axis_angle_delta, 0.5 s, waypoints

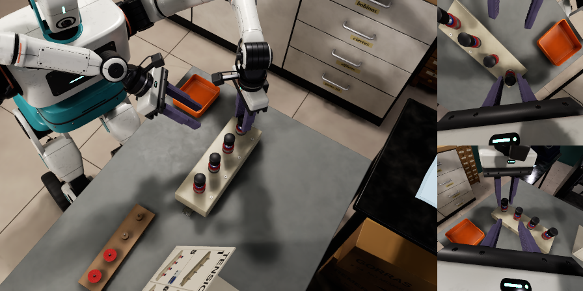R 440 150 157, 49 55 -67, 75 -66 0, 46. L 504 266 108, 0 0 -100, -95 32 0, 39. Base. Camera 957 -275 1135, -36 36 -86, 63 77 6

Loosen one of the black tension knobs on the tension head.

right position: 0.0 0.0 0.0
left position: 0.0 0.0 0.0; rotation: 0.00 0.00 -1.00 66.2
base: 0.0 0.0 0.0
